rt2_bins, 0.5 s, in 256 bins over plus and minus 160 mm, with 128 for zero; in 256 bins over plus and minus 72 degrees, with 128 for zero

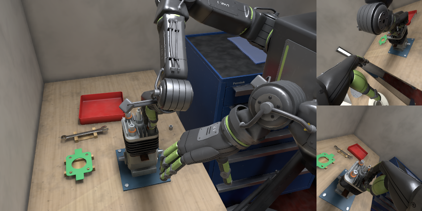R 450 -158 205, -1 -18 -98, -6 -98 18, 9, tips 15 32 124, 24 54 126, 6 58 125, -10 40 66, -22 39 59. L 453 113 276, 0 0 -100, -78 62 0, 96, tips 15 12 123, 21 -106 124, 4 -106 125, -13 -107 122, -28 -104 102. Base. Camera 667 438 706, -31 -76 -57, -93 38 0

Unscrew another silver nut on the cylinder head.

0 128 128 128 125 128 232 255 129 141 124 127 125 126 128 121 126 128 128 125 129 128 126 128 128 128 128 128 128 0 128 128 128 128 128 128 128 128 128 128 128 128 128 128 128 128 128 128
